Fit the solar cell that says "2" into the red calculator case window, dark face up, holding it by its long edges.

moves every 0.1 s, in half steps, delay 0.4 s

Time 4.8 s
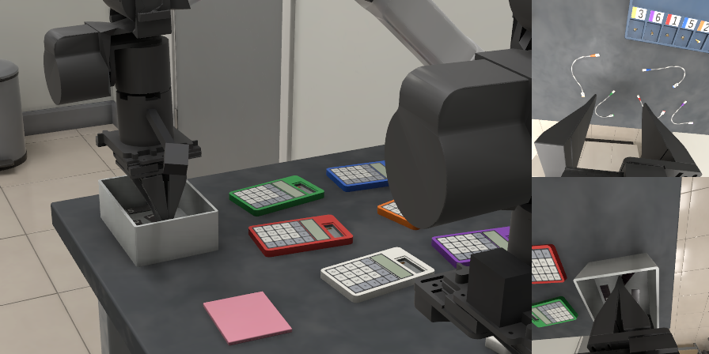C524 R475610455504600503413505452000 L549586353499600502538502408075

R502488513496510502500
R505486520495506503500
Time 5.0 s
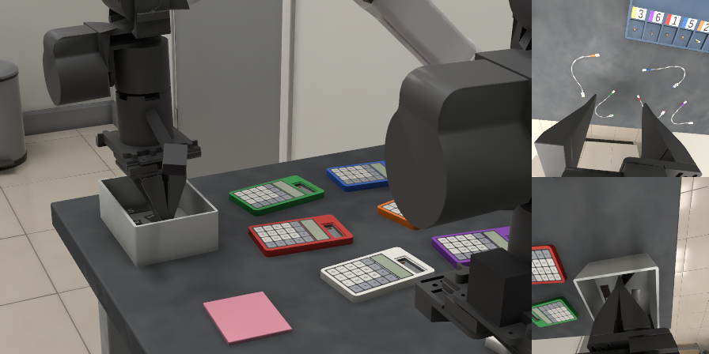C524 R476610455505600503412506452000 L549586353499600502538502408075

R513486523496502502500
R511488519496500502500
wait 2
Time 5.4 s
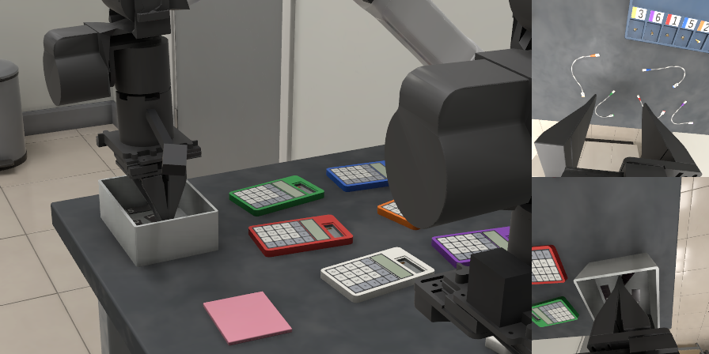C524 R475610455504600503412505453000 L549586353499600502538502408075

hold
hold
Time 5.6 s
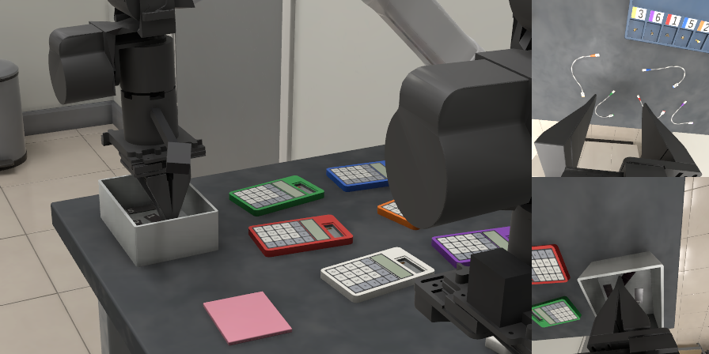C524 R477609457505600502411505454000 L549586353499600502538502408075

R495468503497506504500
R492450502497510504500
